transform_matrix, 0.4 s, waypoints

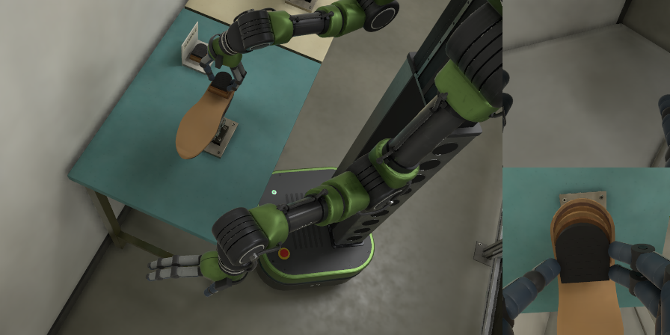R 412 -161 261, 0 2 -100, -87 48 1, 42, tips 0 -32 145, 12 27 146, -12 27 146. L 554 389 338, 67 1 -74, -72 22 -65, 126, tips 0 75 145, 12 -74 147, -12 -74 147. Base. Camera 550 600 1293, -16 -43 -89, -99 13 11
right matrix: -0.485 -0.875 -0.001 0.412 -0.875 0.485 0.019 -0.161 -0.016 0.010 -1.000 0.261; gripper: 0.042; thumb: 0.000 -0.032 0.145; index: 0.012 0.027 0.146; middle: -0.012 0.027 0.146
left matrix: -0.157 -0.723 0.673 0.554 -0.975 0.222 0.011 0.389 -0.157 -0.654 -0.740 0.338; gripper: 0.126; thumb: 0.000 0.075 0.145; index: 0.012 -0.074 0.147; middle: -0.012 -0.074 0.147
base: 0.000 0.000 0.000

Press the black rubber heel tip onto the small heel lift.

right matrix: -0.485 -0.875 -0.001 0.412 -0.875 0.485 0.019 -0.161 -0.016 0.010 -1.000 0.256; gripper: 0.024; thumb: 0.000 -0.006 0.136; index: 0.012 0.007 0.141; middle: -0.012 0.007 0.141
